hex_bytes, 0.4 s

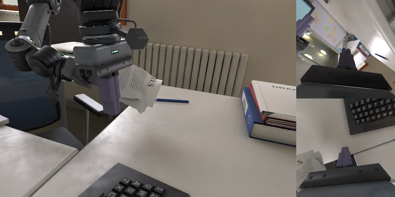R -58 175 393, 14 99 1, -54 8 -84, 0. L -78 183 555, 94 16 -30, 16 56 81, 2. Base. Camera 291, 3 36 93, 100 -7 0

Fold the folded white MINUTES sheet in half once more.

800800800800800800FFF8A68178468367DD158F60800800800
